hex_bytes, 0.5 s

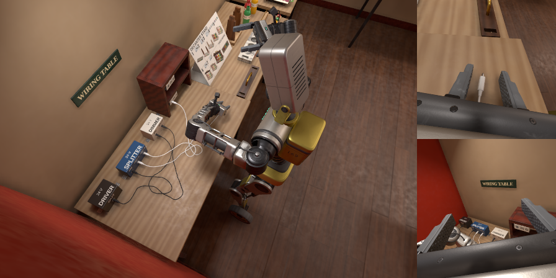R 133 641 803, -98 7 -21, -21 -2 98, 110. L 115 1187 875, 52 57 64, 78 0 -63, 44. Base. Camera 1239, 1 88 47, 100 -1 0

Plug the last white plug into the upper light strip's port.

8008008008008008000006957E78E78167E97FEC6B800800800
